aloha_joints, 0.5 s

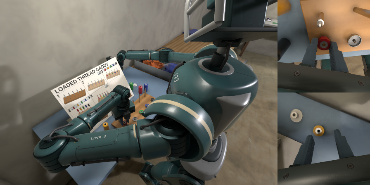R joints 73 19 -75 48 77 -61 -8, 681 -140 53, 34 25 -91, 57 -82 -2, 40. L joints 77 44 -94 129 75 -86 65, 319 132 68, 0 0 -100, -36 -93 0, 24. Torso joints 399. Base. Camera 13 424 656, 44 -60 -67, -81 -59 0
[1.351, 0.764, -1.637, 2.259, 1.309, -1.507, 1.139, 0.22, 1.271, 0.337, -1.316, 0.842, 1.338, -1.067, -0.142, 0.36, 0.399, 0.000, 0.000, 0.000]

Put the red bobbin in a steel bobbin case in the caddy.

[1.342, 0.737, -1.639, 2.253, 1.300, -1.507, 1.161, 0.14, 1.239, 0.287, -1.313, 0.788, 1.321, -0.998, -0.170, 0.36, 0.399, 0.000, 0.000, 0.000]
